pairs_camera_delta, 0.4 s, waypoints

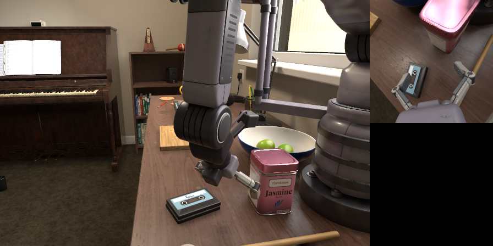R 86 120 463, 31 60 74, 82 22 -53, 91. Camera 1091, -1 -95 -30

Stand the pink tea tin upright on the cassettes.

position x=+67 y=-10 z=-28 rotation rx=+7.5 ry=-23.2 rz=-11.6
